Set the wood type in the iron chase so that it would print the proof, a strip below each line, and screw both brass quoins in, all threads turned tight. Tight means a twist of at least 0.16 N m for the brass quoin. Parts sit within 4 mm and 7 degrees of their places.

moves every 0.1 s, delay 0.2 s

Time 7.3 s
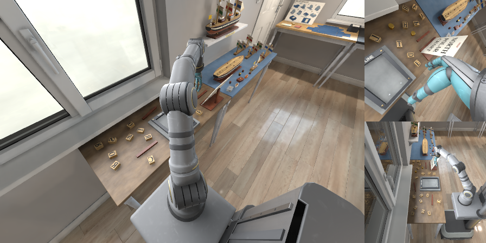C549 R516611405473590465564544563081t513490603i518589604m503590605e500559324 E452550

R502531530511536479500
R499527526512531480500
R497522521513525483500
R496518517512519486500
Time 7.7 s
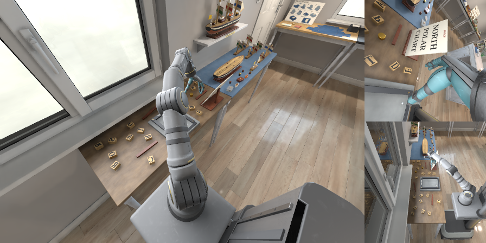C549 R518623416484597483594520528081t513490603i518589604m503590605e494573335 E452550

R497513513510513489500
R498509508507509493500
hold
hold
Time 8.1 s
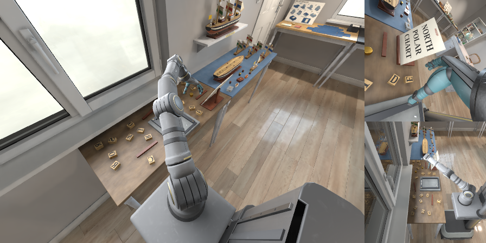C549 R518629422497600497599504509081t513490603i518589604m503590605e490582340 E452550

R500499501500500499500
hold
hold
R500500500500500500500
